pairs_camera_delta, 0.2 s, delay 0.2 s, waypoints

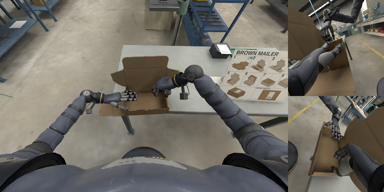R 92 -2 626, -2 52 85, -96 -26 14, 30, tips 14 24 124, 21 69 125, 4 70 125, -12 70 122, -27 72 109. L -111 71 681, 58 56 59, -81 48 33, 48, tips 69 -88 86, 34 -146 93, 5 -156 99, -23 -148 94, -49 -127 77. Base. Head 0 59. Camera 1440, 0 -52 -85

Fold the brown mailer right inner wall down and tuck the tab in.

R: position x=-36 y=+29 z=+45 rotation rx=-0.4 ry=+10.7 rz=+14.4 grip=+1 thumb thumb_x=+0 thumb_y=+1 thumb_z=+0 index index_x=+0 index_y=+0 index_z=+0 middle middle_x=+0 middle_y=+0 middle_z=+0 ring ring_x=+0 ring_y=+0 ring_z=+0 little little_x=+0 little_y=+0 little_z=+0 | L: position x=+0 y=+5 z=+6 rotation rx=-0.6 ry=-0.4 rz=+0.3 grip=+5 thumb thumb_x=+1 thumb_y=+4 thumb_z=+4 index index_x=-1 index_y=+0 index_z=+1 middle middle_x=+0 middle_y=-1 middle_z=-1 ring ring_x=+0 ring_y=+0 ring_z=+0 little little_x=-2 little_y=+0 little_z=-3 | base forward=+0 left=+0 turn_left=+0.0 | head pan=-0.1 tilt=+0.0
